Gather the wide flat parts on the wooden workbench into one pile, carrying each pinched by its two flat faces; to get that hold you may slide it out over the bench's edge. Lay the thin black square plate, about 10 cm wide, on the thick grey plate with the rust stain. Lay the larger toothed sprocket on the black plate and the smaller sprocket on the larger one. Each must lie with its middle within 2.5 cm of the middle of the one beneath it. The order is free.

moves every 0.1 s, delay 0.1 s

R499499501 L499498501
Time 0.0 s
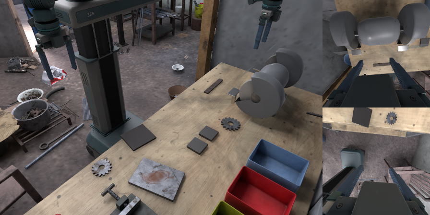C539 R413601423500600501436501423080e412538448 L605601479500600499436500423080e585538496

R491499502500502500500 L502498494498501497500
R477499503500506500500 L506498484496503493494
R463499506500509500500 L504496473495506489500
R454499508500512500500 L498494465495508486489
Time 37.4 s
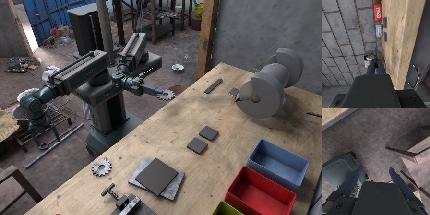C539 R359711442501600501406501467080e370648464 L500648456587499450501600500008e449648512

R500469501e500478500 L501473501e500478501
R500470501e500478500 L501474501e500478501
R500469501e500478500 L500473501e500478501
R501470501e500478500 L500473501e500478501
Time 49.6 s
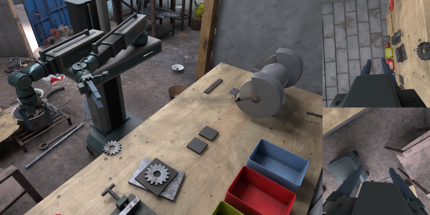C539 R359683442501600501406501467080e370620464 L446620402551500414500600500030e423620481

R500501501 L501501500
R500507501e500508499 L501507500e500508499
R501513500e500515499 L501513501e500515500
R501519500e500519499 L501519501e500519500
R500523501e500522500 L501524501e500522500
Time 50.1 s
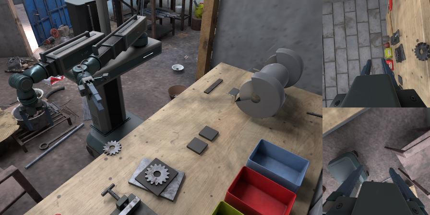C539 R359686442501600501406501467080e370623464 L446623402551500414500600500030e423623481

R500528501e500523500 L500528501e500523500
R500528501e500522500 L500527501e500522500
R501528501e500522500 L500525501e500522500
R501527501e500522500 L501523501e500522500
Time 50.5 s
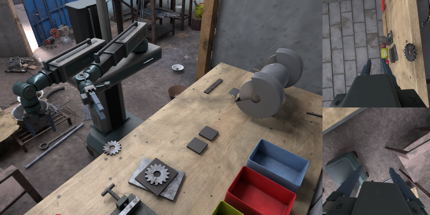C539 R359696442501600501406501467080e370633464 L446634402551502414499600501030e423633481

R500527500e500522499 L501522501e500522500
R500528500e499522499 L500523501e500522500
R500527501e500522500 L500523501e500522500
R501527501e500522500 L500524501e500522500
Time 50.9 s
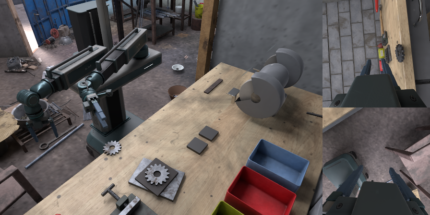C539 R359706442501600501406501467080e370643464 L446644402551501414499600501030e423643481

R501527501e500522500 L501524501e500522500
R500527500e500522499 L501523501e500522500
R500527500e499522499 L501522501e500522500
R500527501e500522500 L500523501e500522500
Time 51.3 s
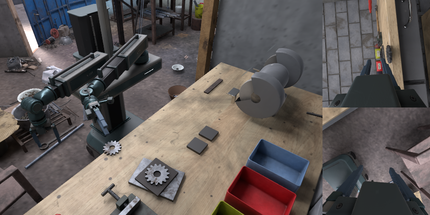C539 R359716442501600501406501467080e370653464 L446654402551501414499600501030e423653481

R500526501e500522500 L500522501e500522499
R500522501e500522500 L500518501e500522499
R501516500e500517500 L501512500e500517499
L501505500
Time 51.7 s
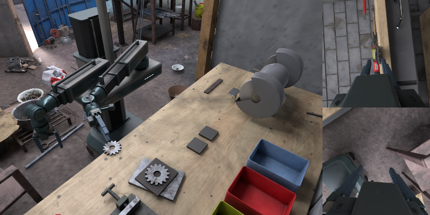C539 R359726442501600501406501467080e370663464 L446663402551500414500600500030e423663481

R500499501
R500498501 L500498501
L500499501
hold
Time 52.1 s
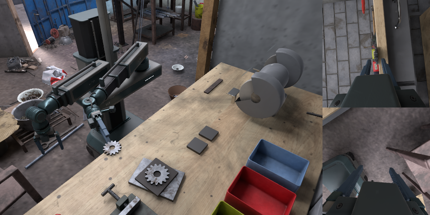C539 R359728442501600501406501467080e370665464 L446665402551500414500600500030e423665481

hold
L503499495
L506499488500500500492
L507499485
L507498487
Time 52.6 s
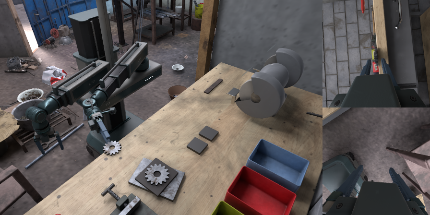C539 R359728442501600501406501467080e370665464 L448665399551500414500600500030e424665478

L506498493
hold
hold
L500498501500500500478
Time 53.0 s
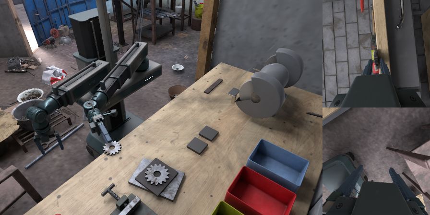C539 R359728442501600501406501467080e370665464 L449665396551500414500600500022e425665475

hold
hold
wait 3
R500498501
R500494501e500496500 L500494501e500496500
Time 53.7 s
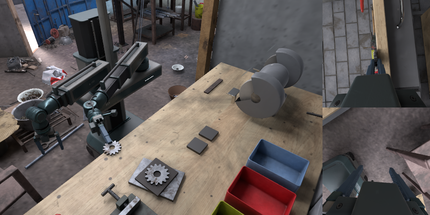C539 R359728442501600501406501467080e370665464 L449665396551500414500600500007e425665475

R500489501e500490500 L500488501e500490499
R500483501e500484499 L500482501e500484499
R500478500e500481499 L501477501e500481499
R500473500e500478499 L501472501e500478499
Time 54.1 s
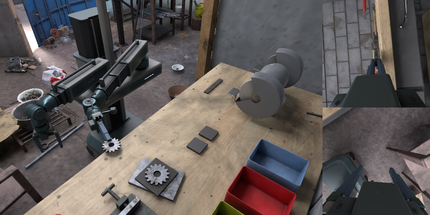C539 R359723442501600501406501467080e370661464 L449660396551500414500600500007e425661475

R501468501e500477500 L500468501e500477499
R501469501e500478500 L500469500e500478499
R500470501e500478500 L500473501e500478499
R500469500e499478499 L501473501e500478500
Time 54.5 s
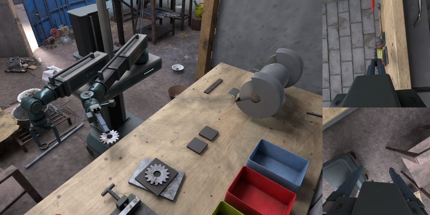C539 R359713442501600501406501467080e370651464 L449649396551498414501600498007e425651474

R500469501e500478499 L500473501e500478500
R501470501e500478500 L500474501e500478499
R500469501e500478500 L500473501e500478500
R500470500e500478499 L501473501e500478500
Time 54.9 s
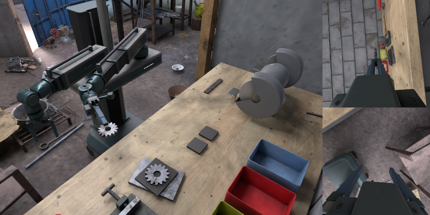C539 R359703442501600501406501467080e370641464 L449639396551498414501600499007e425641475

R500469500e500478499 L501473501e500478500
R501470501e500478500 L501473501e500478500
R501469501e500478500 L500472501e500478500
R500470501e500478500 L500473501e500478500
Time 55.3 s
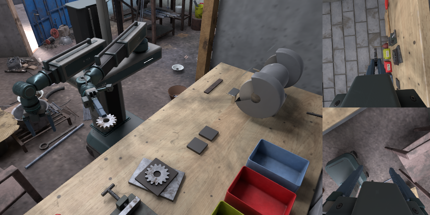C539 R359693442501600501406501467080e370631464 L449629396551498414501600499007e425631475

R500470501e499478500 L500474501e500478500
R500472501e500478500 L501476501e500478500
R500477501e500479500 L501480501e500479500
R500484501e500486499 L500486501e500486500
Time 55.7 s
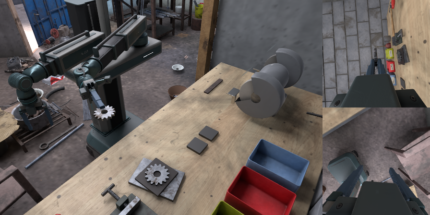C539 R359683442501600501406501467080e370621464 L449620396551499414500600499007e425621474

hold
hold
hold
hold
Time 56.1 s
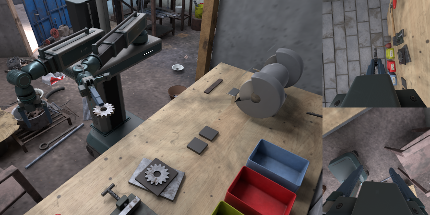C539 R359681442501600501406501467080e370618464 L449618396551500414500600500007e425618474

L512500492
L523502482501499501500
L533506474503498502500
L538510470504498503500
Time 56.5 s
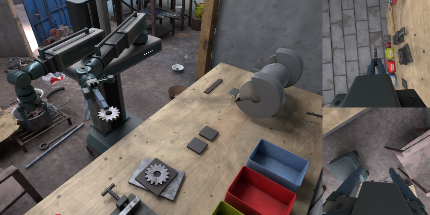C539 R359681442501600501406501467080e370618464 L455619390551502414499600502007e429618471

L540513468506498503500
L540516468507498504500
L539519470508498505500
L538522471509498506500
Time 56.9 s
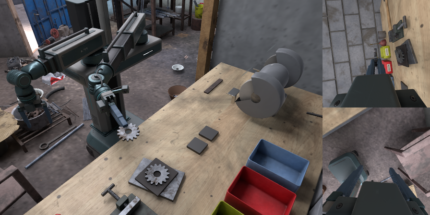C539 R359681442501600501406501467080e370618464 L472626376554513417493599511007e441618456

L537525472510498507500
L536529474512498508500
L531533480513498510500
L523534487514498510500
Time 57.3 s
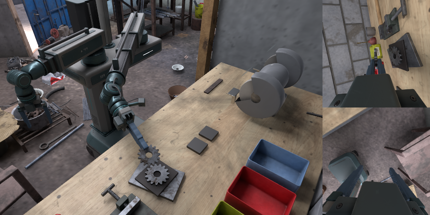C539 R359681442501600501406501467080e370618464 L488638364553532422482595527007e454618440

L514528495512499509500
L506521500510499507500
L501513503506499505500
L498507504504500503500
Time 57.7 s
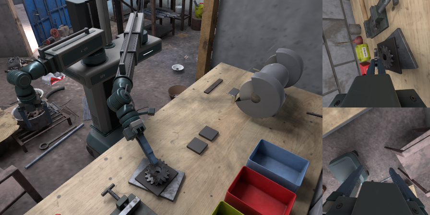C539 R359681442501600501406501467080e370618464 L493650361550551430470586542007e462618431

hold
hold
L500500501
hold
L500498501500500500500
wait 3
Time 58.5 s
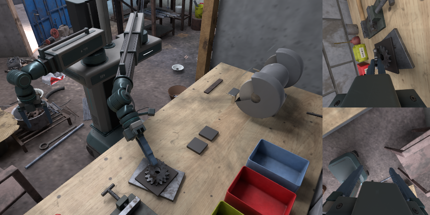C539 R359681442501600501406501467080e370618464 L493651362549553431469585543007e463618431

L500498501500500500521
hold
hold
hold
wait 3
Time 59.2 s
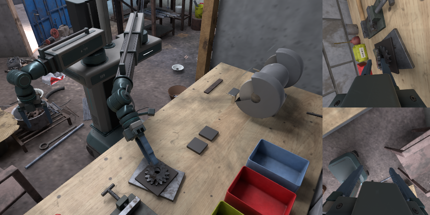C539 R359681442501600501406501467080e370618464 L493651362549553431469585543029e462618431

L499501504501500501500
L496504507503500502500
L494504510503500502500
L492502511
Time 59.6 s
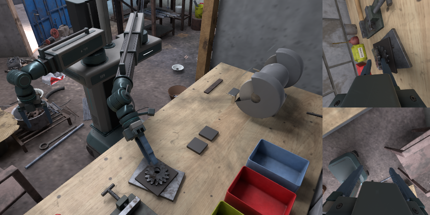C539 R359681442501600501406501467080e370618464 L492653363548555432468583545029e462618431

L492498513500500500500
L491493514498500499500
L493484512494500496500
L496475508490500493500
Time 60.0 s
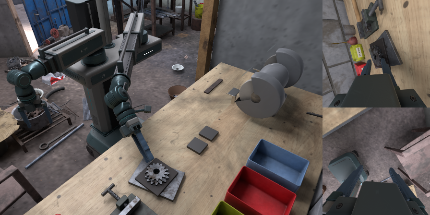C539 R359681442501600501406501467080e370618464 L489653368548555432468583545028e459618436

L490470515488500492500
L481470527488500492500
L475471535489500492500
L475473536490500493500
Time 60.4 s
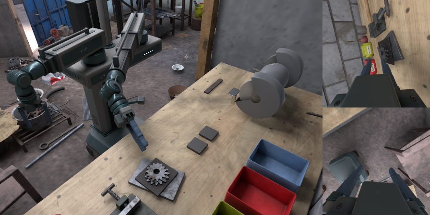C539 R359681442501600501406501467080e370618464 L484642375553538424478592531028e452618448

L484481525493500495500
L494491510
L500497501
hold
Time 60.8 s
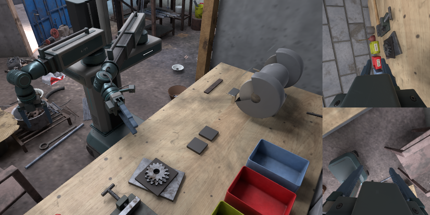C539 R359681442501600501406501467080e370618464 L477635385555527421484596522028e445618460

hold
hold
hold
L500499501
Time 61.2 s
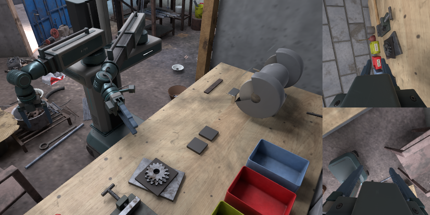C539 R359681442501600501406501467080e370618464 L477635385555527421485596522028e445618460

hold
hold
hold
hold
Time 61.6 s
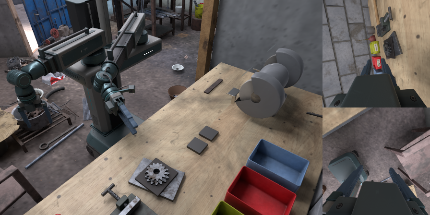C539 R359681442501600501406501467080e370618464 L476635385555527421484596522028e445618460

done
